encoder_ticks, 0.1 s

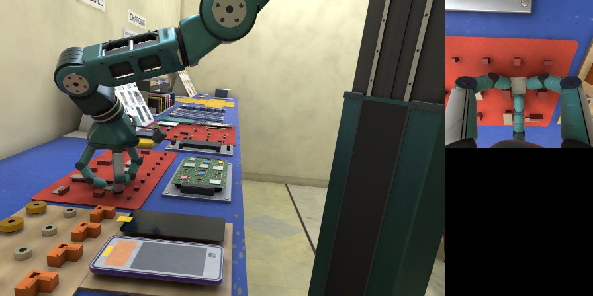R joints 15 30 42 -31 -97 -50, 448 -160 3, 0 0 -100, 79 61 0, 29, tips 0 -24 137, 20 11 137, -20 12 137. Torso joints 813. Base. Camera 474 457 262, -38 -89 -25, -93 37 9
2223,2389,2525,1693,940,1481,29,0,-24,137,20,11,137,-20,12,137,813,0,0,2048

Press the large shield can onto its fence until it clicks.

2223,2389,2524,1693,941,1481,27,0,-24,136,17,10,136,-19,11,135,813,0,0,2048
